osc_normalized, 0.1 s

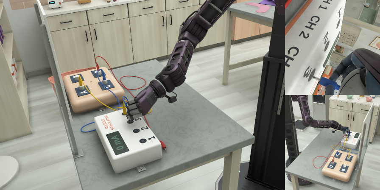R 516 -381 92, 43 -78 -45, 87 49 -2, 2, tips 15 27 90, 16 45 92, 5 38 52, -9 36 47, -18 35 43. Base. Camera 1048 155 582, -66 -57 -49, -61 78 -9

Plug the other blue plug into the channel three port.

[-0.003, 0.000, 0.025, 0.000, 0.000, 0.000, 1.00, -0.001, -0.022, 0.009, -0.006, 0.014, 0.013, 0.000, 0.000, 0.000, 0.000, 0.000, 0.000, 0.000, 0.000, 0.000, 0.000, 0.000, 0.000]
